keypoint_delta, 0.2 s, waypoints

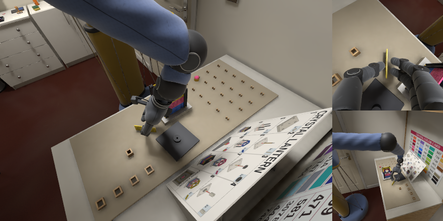R -117 518 339, -41 90 16, 21 -7 98, 13, tips 0 -19 176, 15 17 178, -15 17 178. Base. Camera 1472, -6 79 61, 100 7 0

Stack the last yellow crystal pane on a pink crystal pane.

R501514500500501504498501495i500501500m500500500 B500500500
